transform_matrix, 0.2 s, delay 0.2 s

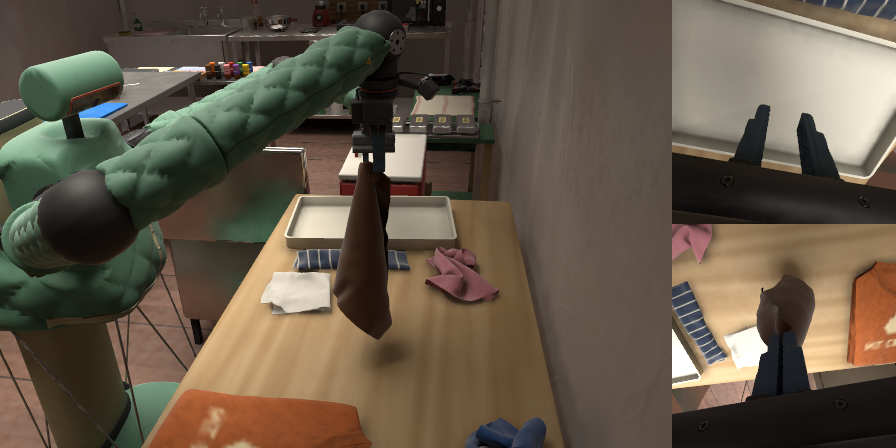R 777 -266 401, 0 0 -100, -1 -100 0, 2. L 751 212 183, 0 0 -100, -100 0 0, 28. Base. Camera 799 -1164 746, -10 88 -46, 99 9 -4
right matrix: 1.000 -0.007 0.000 0.777 -0.007 -1.000 -0.004 -0.266 0.001 0.004 -1.000 0.401; gripper: 0.002
left matrix: -0.004 -1.000 0.003 0.751 -1.000 0.004 -0.002 0.212 0.002 -0.003 -1.000 0.183; gripper: 0.028
base: 0.000 0.000 0.000

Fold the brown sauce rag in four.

right matrix: 1.000 -0.007 0.000 0.777 -0.007 -1.000 -0.005 -0.266 0.000 0.005 -1.000 0.401; gripper: 0.000
left matrix: -0.004 -1.000 0.003 0.751 -1.000 0.004 -0.001 0.212 0.001 -0.003 -1.000 0.183
